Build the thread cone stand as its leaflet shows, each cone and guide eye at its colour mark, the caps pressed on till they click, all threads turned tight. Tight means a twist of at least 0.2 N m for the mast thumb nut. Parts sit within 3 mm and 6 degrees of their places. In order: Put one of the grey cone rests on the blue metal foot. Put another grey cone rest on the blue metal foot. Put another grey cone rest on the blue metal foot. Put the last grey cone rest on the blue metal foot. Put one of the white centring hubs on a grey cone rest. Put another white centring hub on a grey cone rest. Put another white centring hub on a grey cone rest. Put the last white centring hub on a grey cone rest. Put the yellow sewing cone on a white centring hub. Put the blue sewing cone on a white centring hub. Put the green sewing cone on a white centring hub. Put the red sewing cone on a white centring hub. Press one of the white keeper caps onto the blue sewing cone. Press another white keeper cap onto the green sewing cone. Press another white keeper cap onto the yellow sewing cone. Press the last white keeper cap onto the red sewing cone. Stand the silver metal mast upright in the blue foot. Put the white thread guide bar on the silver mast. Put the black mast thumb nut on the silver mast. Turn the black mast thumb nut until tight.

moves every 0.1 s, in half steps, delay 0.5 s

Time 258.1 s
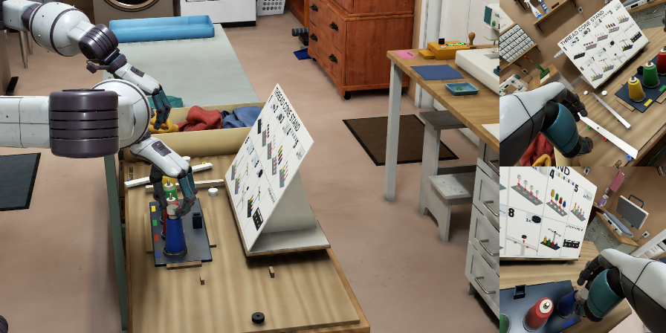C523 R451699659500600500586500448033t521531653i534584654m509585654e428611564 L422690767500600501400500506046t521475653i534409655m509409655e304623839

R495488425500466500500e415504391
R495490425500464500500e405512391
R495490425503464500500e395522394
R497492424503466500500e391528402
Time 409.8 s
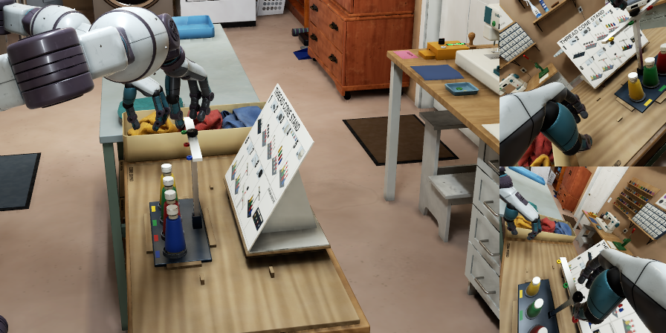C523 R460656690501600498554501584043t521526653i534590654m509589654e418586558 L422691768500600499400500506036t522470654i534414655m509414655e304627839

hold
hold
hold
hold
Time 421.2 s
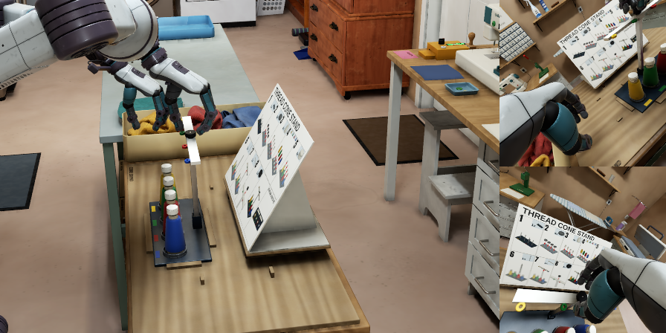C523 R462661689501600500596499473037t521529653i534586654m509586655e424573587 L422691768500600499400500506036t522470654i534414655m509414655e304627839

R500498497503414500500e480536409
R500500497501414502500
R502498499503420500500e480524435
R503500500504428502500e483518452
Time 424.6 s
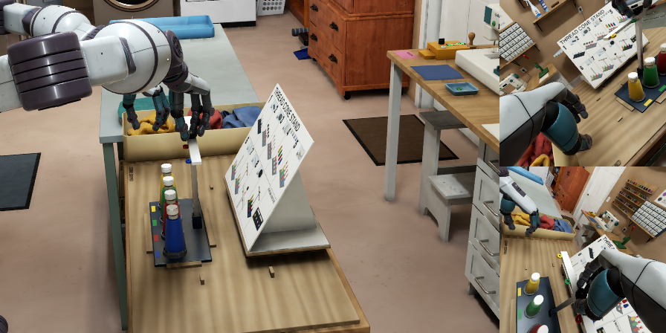C523 R462664688500600500559500581023t521534653i534578654m509577654e418587557 L422691768500600499400500506036t522470654i534414655m509414655e304627839

Rt501515496i499496498m499494498
Rt501516496i499493498m499493498
hold
Ri499492498
Rm500493497
R500504500
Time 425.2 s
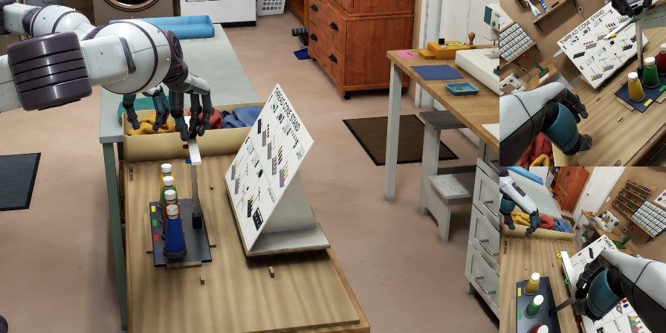C523 R462664688500600500559500581021t521535653i534576654m509576654e418587557 L422691768500600499400500506036t522470654i534414655m509414655e304627839

hold
R501502504
R499502508
R499502511
R499502508
R501502504
hold
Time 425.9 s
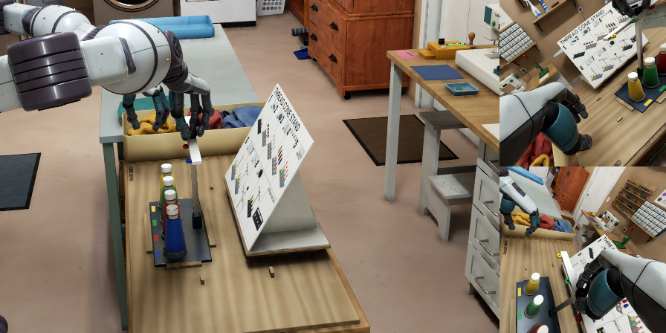C523 R462664688501600500559499581017t521537653i534575654m509575654e418587557 L422691768500600499400500506036t522470654i534414655m509414655e304627839

hold
hold
hold
Rt502521493i498489496m499491496
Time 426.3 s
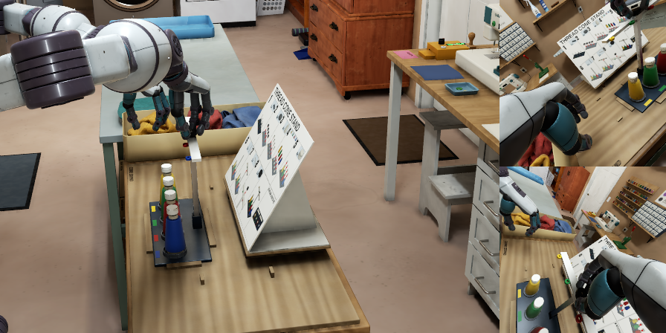C523 R462664690500600500559500581017t521537653i534575654m509575654e419586559 L422691768500600499400500506036t522470654i534414655m509414655e304627839

Rt504530489i497485494m499487494
Ri497484494
R500502500t504530489i497483494m499486494
R500502500500504500500t503527491i498485495m499488495
R500504500500512500500t504530489i497483494m499487494
R500504500498520501500
R500502500498522501500
R500502500500524500500
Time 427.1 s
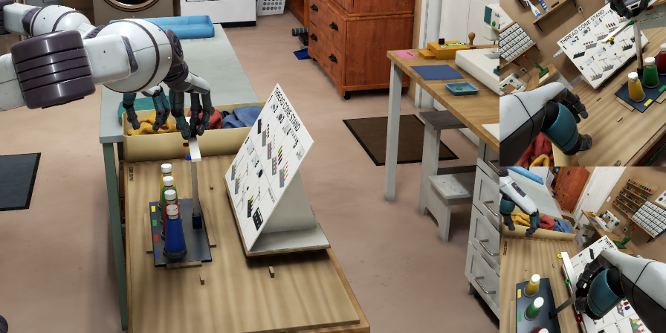C523 R462664690500600500559500581016t521538652i534575654m509574653e419587559 L422691768500600499400500506036t522470654i534414655m509414655e304627839

R500504500500524500500
R500504500499524498500
R500502500499524498500
R499504498500524500500
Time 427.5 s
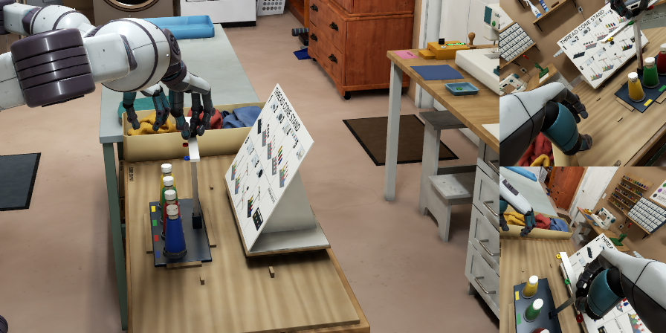C523 R462664689500600500565500576016t521538652i534575654m508574653e419586560 L422691767500600499400500506036t522470654i534414655m509414655e304627839

R502504499500524500500
R502502499498524501500t509529490m500486494
R500502500498524501500
R500504500499526498500
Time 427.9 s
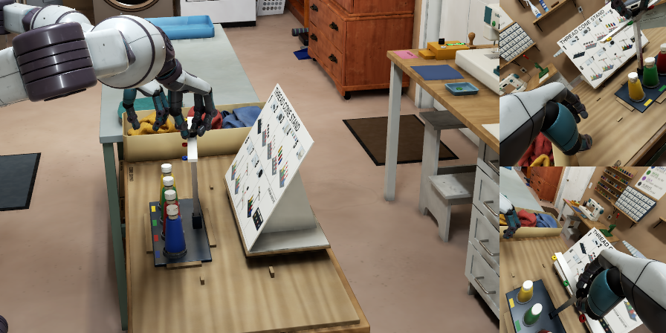C523 R462664690500600500577500564015t518538652i533574654m508575654e419584562 L422691768500600499400500506036t522470654i534414655m509414655e304627839

R499504498499524498500
R499502498498524501500t511530489i497487495m499485493
R502502499498526501500
R502502499500522500500
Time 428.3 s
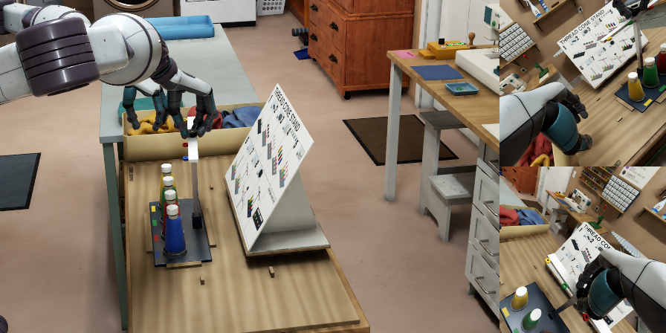C523 R462664689500600500587500550014t517539652i534573654m508575654e420583565 L422691768500600499400500506036t522470654i534414655m509414655e304627839

R502502499499512498500
R500502497t513530490m499483493
hold
hold
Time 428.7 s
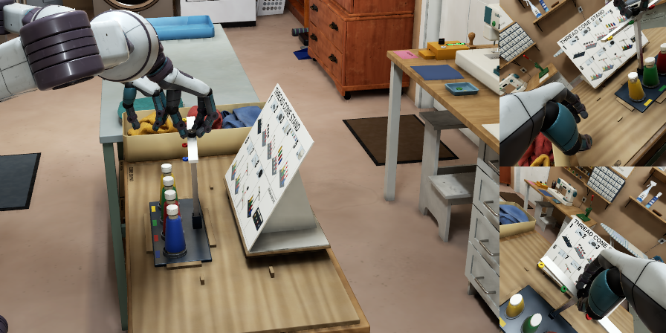C523 R462664689500600500594500534014t516539652i534571653m509575654e421581568 L422691768500600499400500506036t522470654i534414655m509414655e304627839

Rt514530489m498483492
R502504499500506503500
R502502499501512502500
R502502496500518500500t515530489
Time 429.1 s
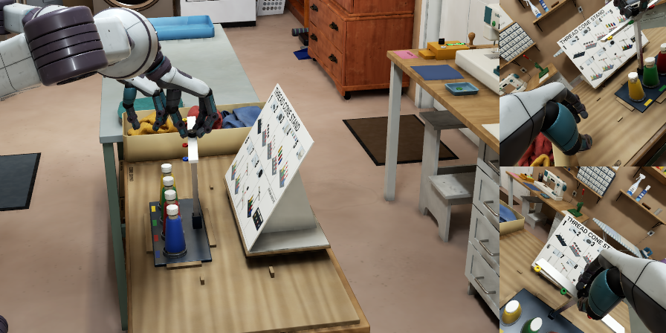C523 R462664690501600500597499525014t516539652i533571653m509576654e422580571 L422691768500600499400500506036t522470654i534414655m509414655e304627839

R502502496500520500500e502488519
R502502499500518500500
hold
R500502497498506501500
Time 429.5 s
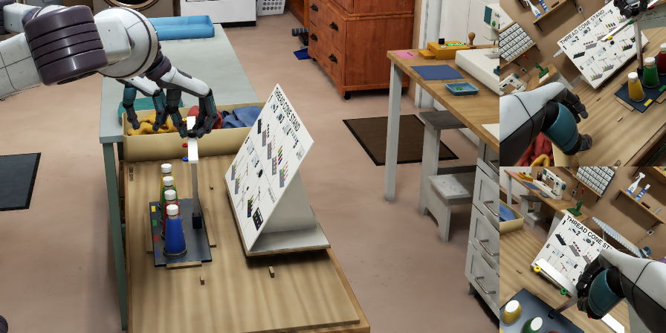C523 R462664690500600500597500523013t517540652i533571653m508576654e422580571 L422691768500600499400500506036t522470654i534414655m509414655e304627839

hold
Rt514530488
hold
hold
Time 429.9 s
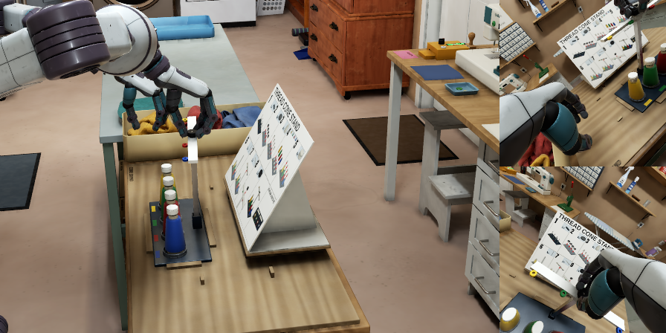C523 R462664690501600500599499512013t518539652i533571653m508576654e423579574 L422691768500600499400500506036t522470654i534414655m509414655e304627839

R502502499500490500500t514528489
R502502499500476500500t514526491i497489496m500484493
R502502499500470500500t513525492m500485494
R500502500500470500500t510523492i498489496m500486494e493508475
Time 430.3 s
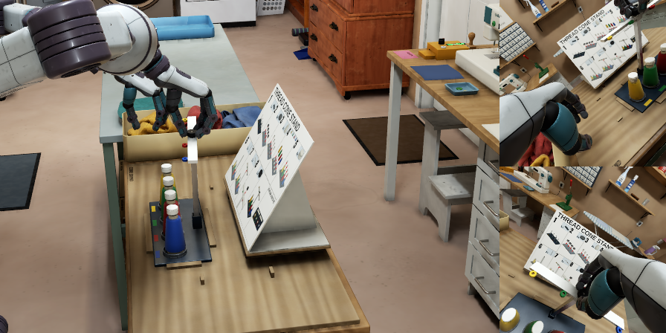C523 R462664690500600500599500511014t519539652i533571653m508576654e423578575 L422691768500600499400500506036t522470654i534414655m509414655e304627839

R500502500501472502500t508523492i498489496m500488494
R501502502501474502500t506523492m500489495
R501502502500482500500t504522493i497489496
Rt502521493m499490496
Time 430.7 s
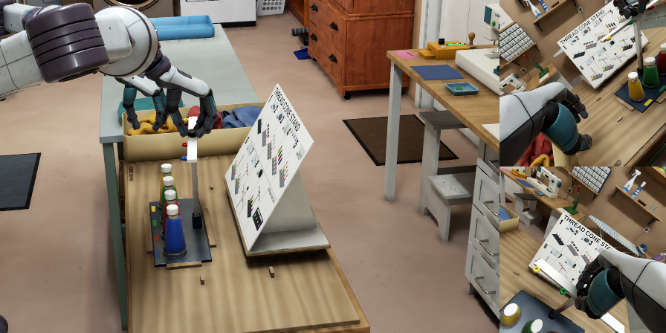C523 R462664690501600500597499523014t523539653i533572654m508575654e422580573 L422691768500600499400500506036t522470654i534414655m509414655e304627839

Rt501521493
Ri498489496m500491496
hold
Rt500521494
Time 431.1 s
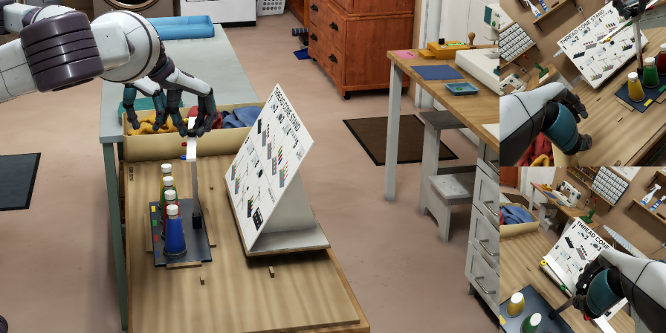C523 R462664690501600500591499542014t528539653i534573654m509573653e421582567 L422691768500600499400500506036t522470654i534414655m509414655e304627839

hold
hold
hold
R500502500500488500500t499521493
R502502499500478500500
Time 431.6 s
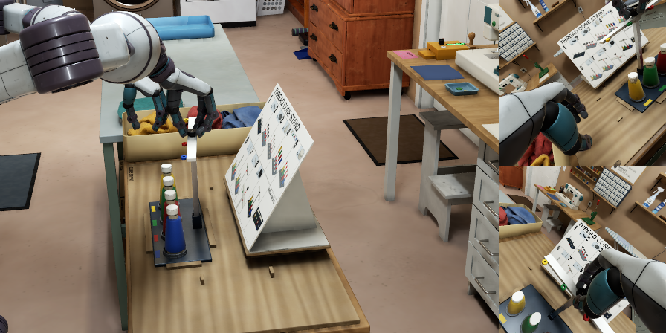C523 R462664690501600500590499543014t527539653i534573654m508573653e421582567 L422691768500600499400500506036t522470654i534414655m509414655e304627839

hold
R502502499501494502500t498521493
hold
Rt497521493
hold
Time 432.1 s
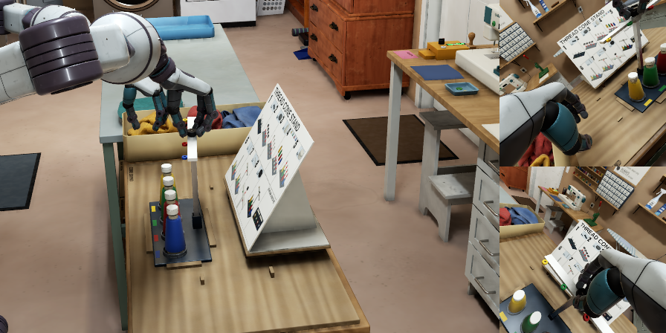C523 R462664690501600500588499548014t527539653i534573654m508573653e421583566 L422691768500600499400500506036t522470654i534414655m509414655e304627839

hold
hold
Rt498515495i498492497m500493497
Rt499505499i499497499m500497499
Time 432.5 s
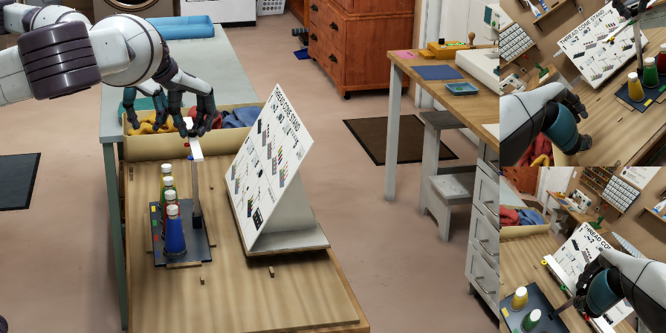C523 R462664690500600500586500552014t526539653i534573654m509573654e420584564 L422691768500600499400500506036t522470654i534414655m509414655e304627839

Rt500499500i500501500m500501500
hold
Ri500501500m500501500
Rt500499500i500501500m500501500
Rt500497500i500503500m500503500
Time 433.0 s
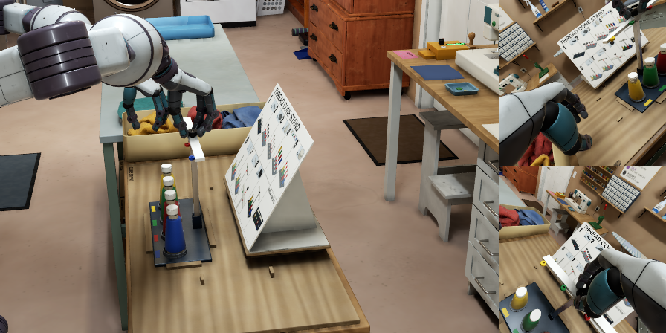C523 R462664690500600500586500552014t525539653i534573654m509574654e420584564 L422691768500600499400500506036t522470654i534414655m509414655e304627839

Rt499493500i500509500m500509500
Rt497490499i500515500m501514500
Rt497493500i500516500m501515500
Ri499513500m501508500
Ri499505501m500501501
R500496500t499501500i500497501m500497501
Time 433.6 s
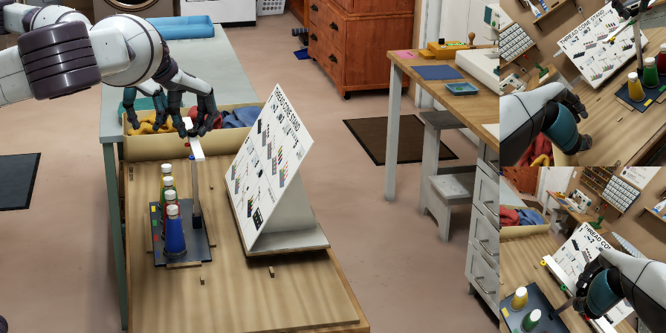C523 R462664690500600500586500552021t525535653i534576654m508577654e420584564 L422691768500600499400500506036t522470654i534414655m509414655e304627839

R500474500t499501500e492482503
R499450498i500495500e486472498
R492442486e478470484
R483448465e470482462
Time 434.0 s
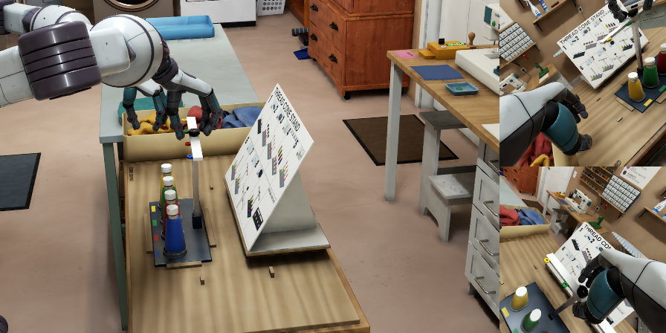C523 R462664690500600500586500552045t522527653i534593654m509591654e421584564 L422691768500600499400500506036t522470654i534414655m509414655e304627839

R474458437e459492438
R465464416498500501500e447498419
R459468405e439506408
R456474405e441532404
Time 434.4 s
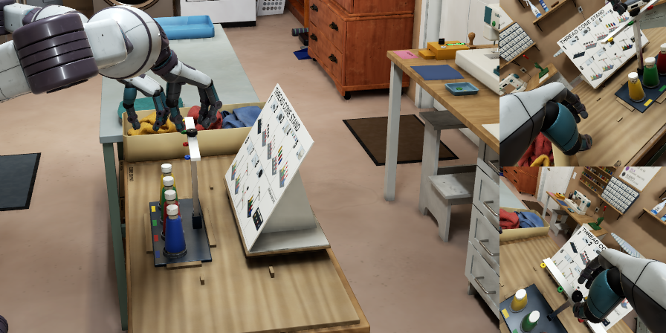C523 R462657690500600500585500552041t521528653i534589655m509589655e419581564 L422691768500600499400500506036t522470654i534414655m509414655e304627839

R456478405e440552400
R458484404
R460488407e434556412
R461496414e439560426
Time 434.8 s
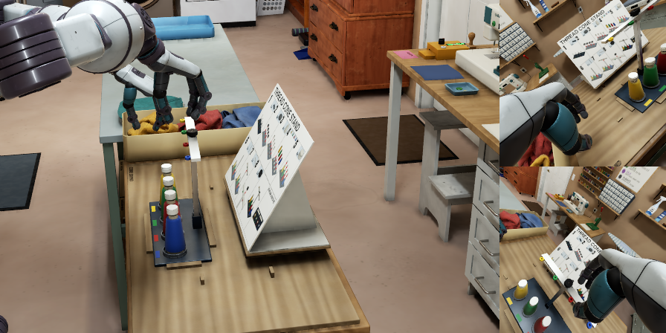C523 R456649676500600500585500552040t521528653i533588655m509588655e410579552 L422691768500600499400500506036t522470654i534414655m509414655e304627839

R472506438
R487510467
R497508490
hold
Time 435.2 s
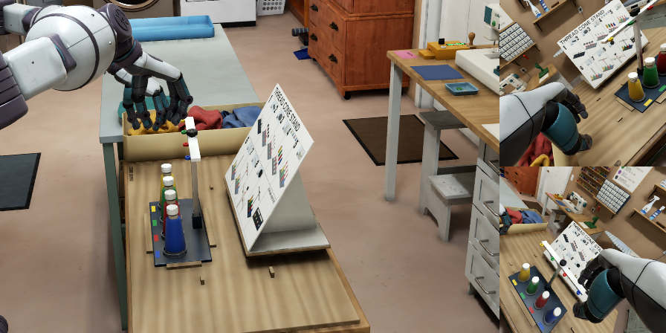C523 R447644655501600500586499552040t521528653i533588655m509588655e397587531 L422691768500600499400500506036t522470654i534414655m509414655e304627839

hold
hold
hold
hold
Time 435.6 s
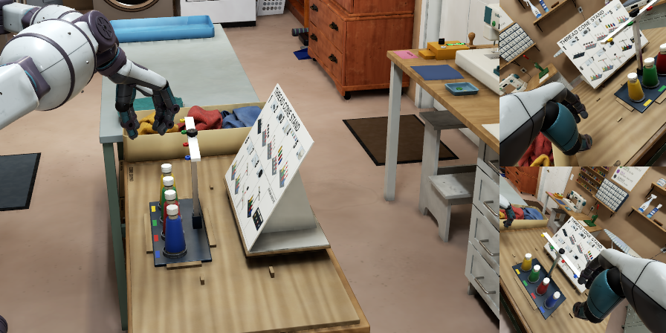C523 R442645644500600500586500552040t521528653i533588655m509588655e387597519 L422691767500600499400500506036t522470654i534414655m509414655e304627839

hold
hold
hold
hold
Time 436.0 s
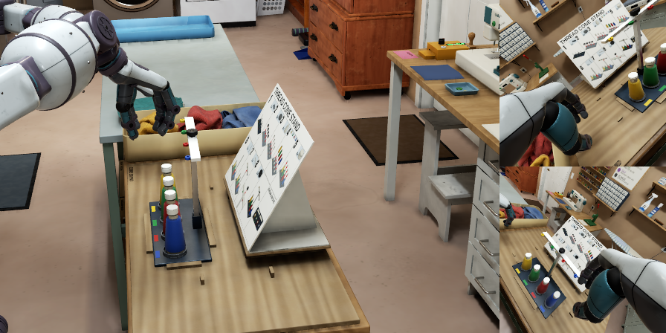C523 R442645644500600500586500552040t521528653i533588655m509588655e387597519 L422691768500600499400500506036t522470654i534414655m509414655e304627839

hold
hold
hold
hold
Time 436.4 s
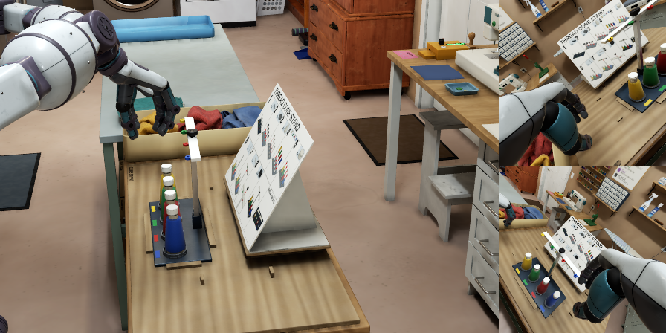C523 R442645644500600500586500552040t521528653i533588655m509588655e387597519 L422691768500600499400500506036t522470654i534414655m509414655e304627839

hold
hold
hold
hold
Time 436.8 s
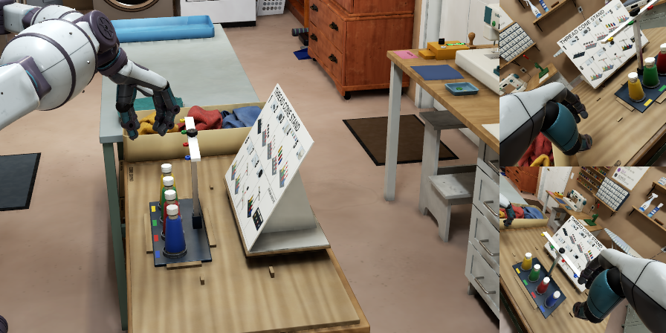C523 R442645644500600500586500552040t521528653i533588655m509588655e387597519 L422691768500600499400500506036t522470654i534414655m509414655e304627839

done
